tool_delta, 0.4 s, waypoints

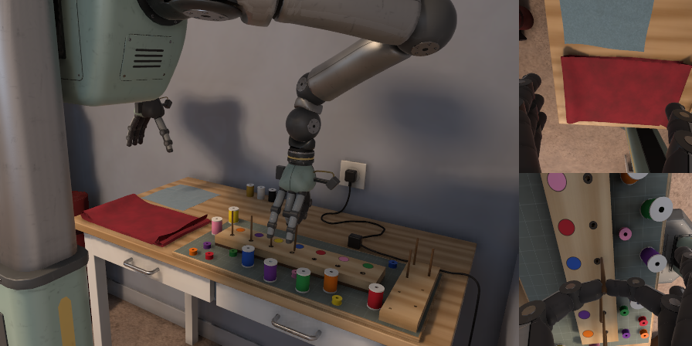R 96 385 898, -2 100 -5, -51 -5 -86, 0, tips 0 -11 129, 23 78 145, 0 6 130, -23 79 144. L -327 289 1271, 0 100 0, 85 0 -53, 126, tips 0 76 145, 23 -74 147, 0 -74 147, -23 -74 147. Base. Camera 501, 1 28 96, 100 -3 0

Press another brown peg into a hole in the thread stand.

R488501503500499500500t500508495i500500500m500486490r500500500 L500501499500500500500 B501500500
